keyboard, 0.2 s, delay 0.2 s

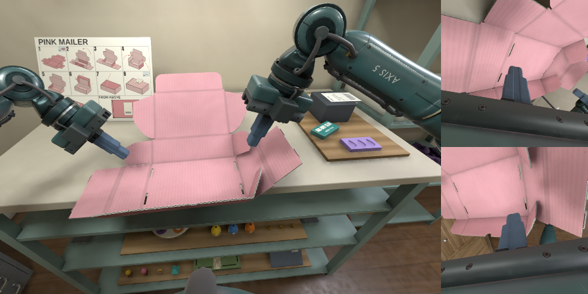R 70 234 317, -32 95 3, 94 32 14, 0. L -237 292 342, 62 79 4, 75 -60 27, 0. Base. Camera 1236, 0 63 78, 100 0 0

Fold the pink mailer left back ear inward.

R> a32 f20 w2 k1 l2 L> a29 f17 w30 k2 q3 l4
